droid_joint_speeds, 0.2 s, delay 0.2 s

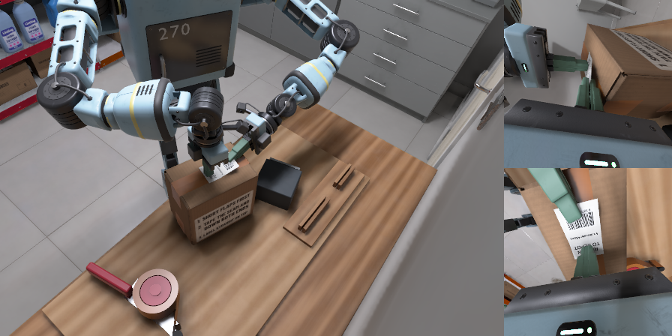R joints 85 26 -75 89 77 -98 -36, 491 -121 217, 1 0 -100, 99 11 1, 0. L joints 77 33 -94 101 8 -2 -33, 477 -52 218, 34 -91 -23, -2 23 -97, 0. Torso joints 513. Base. Camera 1008 -331 938, -52 34 -78, 46 88 8

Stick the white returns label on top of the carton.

[0.00, 0.00, 0.00, 0.00, 0.00, 0.00, 0.00, 1.00, 0.08, 0.01, -0.03, 0.04, 0.04, -0.03, 0.04, 0.84, 0.000, 0.000, 0.000, 0.00]
